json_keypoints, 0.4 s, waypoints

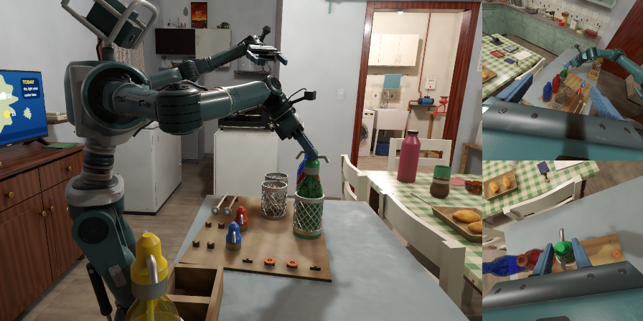R 526 -439 240, 53 -33 -78, -52 -85 0, 36. L 596 -9 500, -4 -93 -37, -100 4 0, 110. Base. Camera 37 -1167 421, 35 91 -23, 93 -36 2
{"right": {"points": [462.1, -399.7, 333.4, 540.4, -415.0, 239.5, 511.4, -462.5, 239.5]}, "left": {"points": [599.9, 102.8, 544.6, 530.7, -6.2, 500.3, 660.6, -11.1, 500.0]}, "base": [0.0, 0.0, 0.000]}

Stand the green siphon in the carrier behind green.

{"right": {"points": [450.1, -399.3, 327.0, 533.4, -420.1, 241.3, 518.0, -452.2, 241.6]}, "left": {"points": [599.9, 102.5, 544.6, 530.7, -6.4, 500.2, 660.6, -11.2, 499.9]}}
